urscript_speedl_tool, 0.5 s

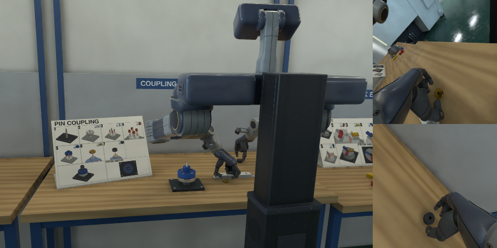R 309 511 1653, -1 100 1, -40 -2 92, 30, tips 15 16 124, 15 78 126, 6 43 74, -10 40 66, -21 39 60. L 199 531 1366, -1 100 0, -96 -2 28, 27, tips 16 -18 107, 16 -76 107, 6 -44 74, -10 -40 66, -21 -39 60. Base. Camera 548, 1 20 98, 100 -3 0

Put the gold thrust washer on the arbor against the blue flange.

speedl(in_tool([0.000, 0.000, 0.000, 0.00, 0.00, 0.00]), a=5) # right
rq_move(174) # right
set_thumb([0.000, 0.000, 0.000]) # right
set_index([0.000, 0.000, 0.000]) # right
set_middle([0.000, 0.000, 0.000]) # right
set_ring([0.000, 0.000, 0.000]) # right
set_little([0.000, 0.000, 0.000]) # right
speedl(in_tool([-0.001, 0.003, 0.031, 0.00, 0.00, 0.00]), a=5) # left
rq_move(204) # left
set_thumb([0.002, -0.010, 0.000]) # left
set_index([0.001, 0.013, -0.001]) # left
set_middle([0.000, 0.000, 0.000]) # left
set_ring([0.000, 0.000, 0.000]) # left
set_little([0.000, 0.000, 0.000]) # left
set_base([0.000, 0.000, 0.000])
